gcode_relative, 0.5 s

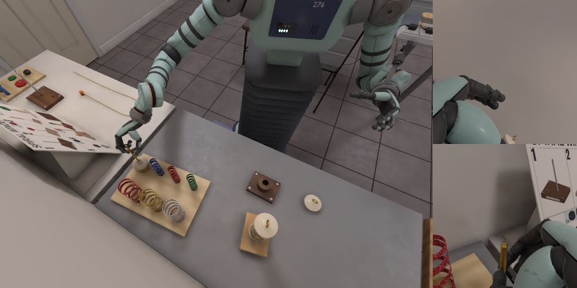R 532 -491 131, 63 17 -76, 27 -96 0, 0, tips 15 30 91, 16 45 92, 6 37 62. L 413 152 310, 39 -91 14, -92 -39 -1, 81, tips 13 10 103, 18 -89 104, 3 -89 105. Camera 784 -149 681, -51 -11 -85, -16 99 -3

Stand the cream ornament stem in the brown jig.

T1 G91 G1 X0.4 Y-0.1 Z6.7 A0.0 B0.0 C0.0 S0.5
T1 M100 (thumb) -0.2 2.5 -0.2
T1 M100 (index) -0.3 -0.9 -0.4
T1 M100 (middle) 0.0 0.0 -2.1
